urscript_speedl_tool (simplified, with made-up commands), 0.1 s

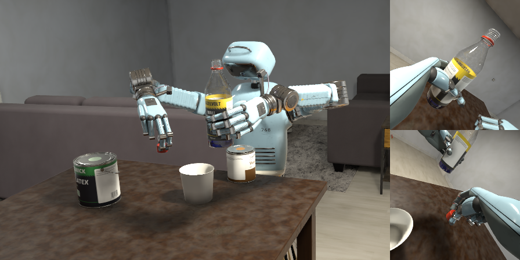R -131 415 1455, 0 100 0, 30 0 -95, 25, tips 16 71 126, 26 112 127, 6 113 128, -9 65 58, -22 62 51. L 33 314 1324, -95 21 21, 22 1 98, 70, tips 16 -41 128, 24 -126 127, 6 -129 127, -11 -131 123, -28 -132 107. Camera 1531, -2 25 97, 100 7 0

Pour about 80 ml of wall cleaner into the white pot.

right: speedl(in_tool([0.012, -0.077, -0.140, 0.01, 0.01, -0.56]), a=5)
right: rq_move(230)
right: set_thumb([0.000, 0.000, 0.000])
right: set_index([0.000, 0.000, 0.000])
right: set_middle([0.000, 0.000, 0.000])
right: set_ring([0.000, 0.000, 0.000])
right: set_little([0.000, 0.000, 0.000])
left: speedl(in_tool([0.118, 0.105, -0.112, -0.04, -0.44, 0.23]), a=5)
left: rq_move(127)
left: set_thumb([0.000, 0.000, 0.000])
left: set_index([0.000, 0.000, 0.000])
left: set_middle([0.000, 0.000, 0.000])
left: set_ring([0.000, 0.000, 0.000])
left: set_little([0.000, 0.000, 0.000])
